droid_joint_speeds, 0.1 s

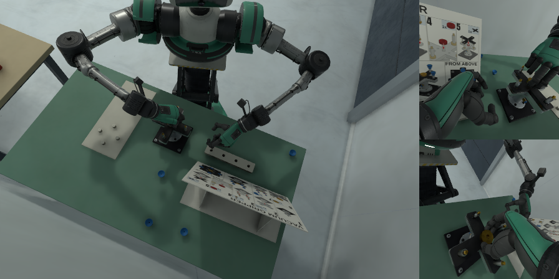R joints 102 50 -88 105 123 -72 -54, 424 -81 149, 0 -1 -100, -28 96 -1, 29, tips 15 26 124, 24 69 125, 6 70 125, -9 40 61, -21 40 55. L joints 75 70 -76 118 108 -32 30, 459 81 126, -24 -73 -64, -95 32 0, 24, tips 16 -20 107, 17 -74 107, 7 -44 74, -9 -40 66, -21 -39 59. Torso joints 234. Base. Camera 839 39 1004, -38 5 -92, -6 100 8

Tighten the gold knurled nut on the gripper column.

[0.29, 0.44, -0.24, 0.82, -1.19, 0.74, 2.41, 0.85, 0.000, 0.000, 0.000, 0.000, 0.000, 0.000, 0.000, 0.000, 0.000, 0.000, 0.000, 0.000, 0.000, 0.000, 0.000, 0.01, 0.00, 0.00, 0.00, -0.01, 0.00, 0.02, 0.75, 0.000, 0.000, 0.000, 0.000, 0.000, 0.000, 0.000, 0.000, 0.000, 0.000, 0.000, 0.000, 0.000, 0.000, 0.000, 0.000, 0.000, 0.000, 0.00]
